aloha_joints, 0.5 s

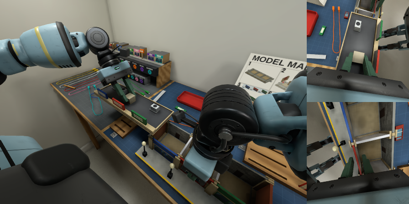R joints 142 9 -100 111 -73 77 14, 376 26 53, 1 0 -100, 99 -11 1, 26. L joints -19 108 58 104 135 -79 110, 455 320 126, -6 -57 -82, -99 11 0, 30. Torso joints 346. Base. Camera 206 47 388, 65 43 -63, 55 -84 0
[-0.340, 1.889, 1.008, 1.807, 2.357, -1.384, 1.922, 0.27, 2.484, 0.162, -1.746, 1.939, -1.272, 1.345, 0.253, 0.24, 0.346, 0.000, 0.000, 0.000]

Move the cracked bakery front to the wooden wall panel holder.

[-0.340, 1.890, 1.009, 1.806, 2.359, -1.386, 1.922, 0.00, 2.480, 0.162, -1.750, 1.940, -1.279, 1.342, 0.255, 0.00, 0.346, 0.000, 0.000, 0.000]
